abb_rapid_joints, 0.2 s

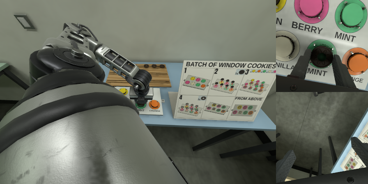R joints 111 42 -66 115 -56 115 -95, 305 -152 400, 0 0 -100, 0 100 0, 110. L joints 56 82 -92 138 -131 76 119, 268 320 41, 11 16 -98, 82 -58 0, 42. Torso joints 481. Base. Head 57 50. Camera 82 65 500, 35 54 -77, 84 -54 0
T_ROB_R: MoveAbsJ [111.3,41.7,-66.3,115.4,-56.4,115.0,-95.2], vmax, fine, tool0;
T_ROB_R: g_MoveTo 110.0;
T_ROB_L: MoveAbsJ [55.9,82.2,-91.6,138.0,-130.9,75.8,119.0], vmax, fine, tool0;
T_ROB_L: g_MoveTo 41.9;
Set_torso [480.8];
Set_base [0.0,0.0,0.0];
Set_head [57.0,50.0];

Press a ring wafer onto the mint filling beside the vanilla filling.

T_ROB_L: MoveAbsJ [55.2,81.8,-92.0,137.3,-131.9,75.1,119.3], vmax, fine, tool0;
T_ROB_L: g_MoveTo 38.5;
Set_base [0.1,0.0,0.0];
Set_head [57.0,49.9];
